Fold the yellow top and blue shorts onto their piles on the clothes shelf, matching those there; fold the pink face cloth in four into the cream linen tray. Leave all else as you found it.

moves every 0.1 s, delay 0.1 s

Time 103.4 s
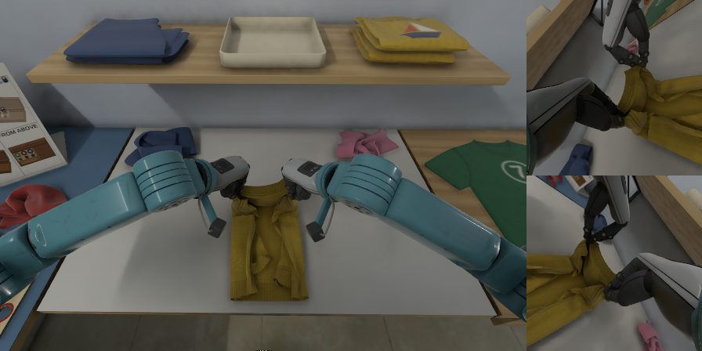C550 R517610330500598521441483579000t514540624i522544623m505551626e596590274 L485610331500598521441517421000t514463625i520452625m504451625e404586278 E500550

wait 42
Rt504522491
hold
hold
hold
Rm500491495
hold
hold
hold
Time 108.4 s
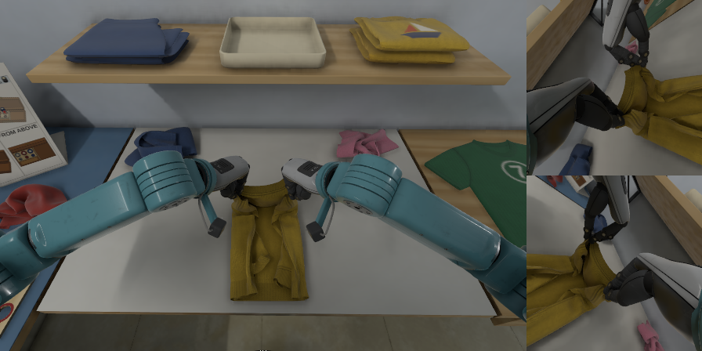C550 R517610330500598521441483579000t513540624i522543623m504551626e596590274 L485610331500598521441517421000t515463625i520451625m504451625e404586278 E500550

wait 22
R500500496e503498501 L501500496
R500500492501500500500 L501500491501500500500
R501501487502500500500 L501501486502501500500
R501502482502499500500 L501502482502501501500
R501503478503499499500 L501504478503501501500
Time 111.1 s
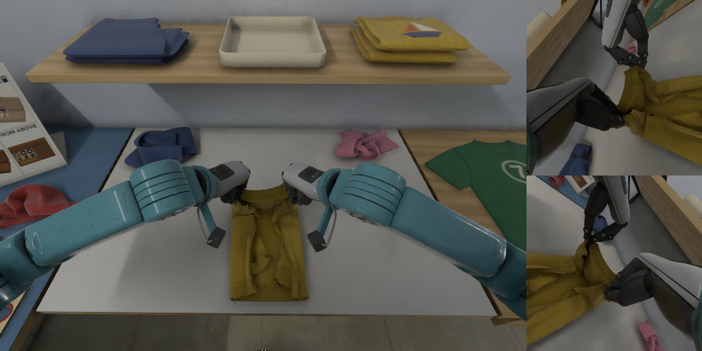C550 R517610327500597522441482579000t513540624i522543623m504551626e597590273 L486609328500598522440518422000t515463625i520451625m504451625e403586277 E500550

R501504476503499499500 L502505476504501500500
R501506475503499500500 L502507475504501500500
R501507475504499500500 L502508475503501501500
R500508476504499500500 L501509475503501501500
R500509477503499500500 L500509476503501500500
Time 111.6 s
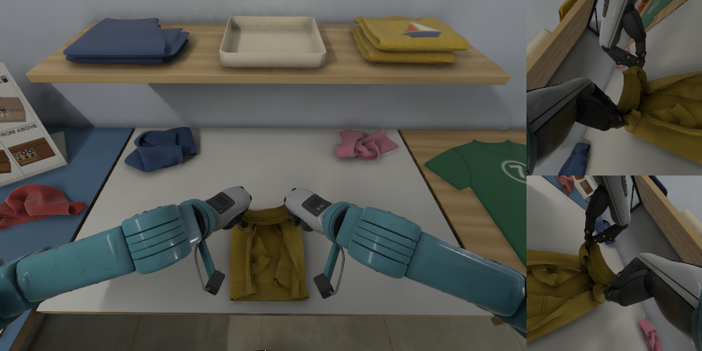C550 R518613313500596529439477576000t513540624i522543623m504551626e600593265 L486613314500596529439522424000t515463625i520451625m504451625e402591270 E500550

R500511477503499499500 L500511477504500500500e495507484
R500513477503500499500 L500513478503500500500
R500516478503500500500 L500515478503500500500
R500518479503500500500 L500518479503500501500
R500519481504500500500 L500519481503500501500
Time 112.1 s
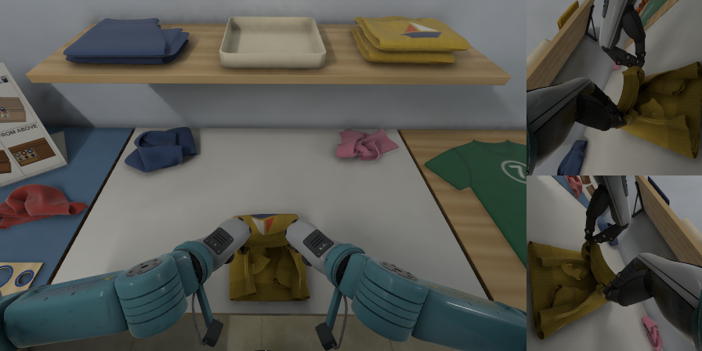C550 R518619302500594534439473574000t513540624i522543623m504551626e603597254 L486619303500594534438527426000t515463625i520452625m504451625e400595261 E500550

R499519483503500500500 L500519483503500500500
R499518486503500500500e504502484 L500518486503500500500
R500516490503500500500 L500516489503500500500
R501513493 L500513493
R500510495501500500500 L500510495501500500500
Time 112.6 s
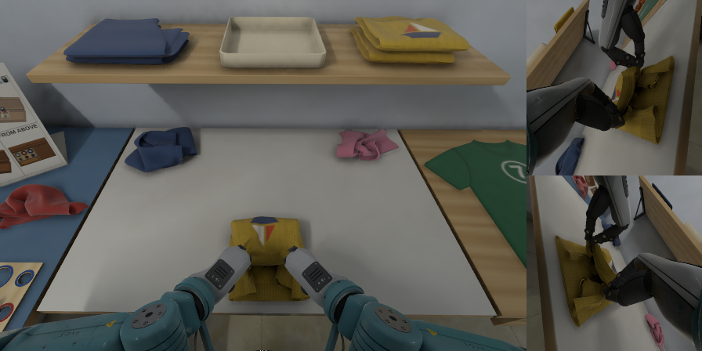C550 R518628295500592540439469573000t513540624i522543623m504551626e604599244 L486628295500592540438531428000t515463625i520451625m504451625e399599252 E500550

R500505497 L500506498
R500502499
hold
hold
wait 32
R500500498 L500500498
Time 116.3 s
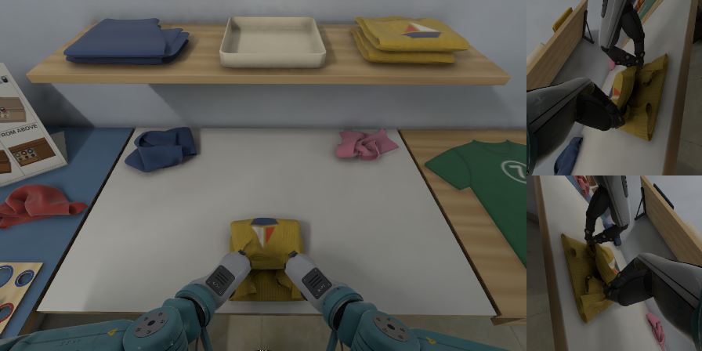C550 R518630294500592540439468572000t513541624i522543623m503551626e605599242 L486631295500592540438531428000t515463625i520451625m504451625e398599250 E500550

R500501496 L500501496
R500502493 L500501496
R500502493 L500501497
R500501495
hold
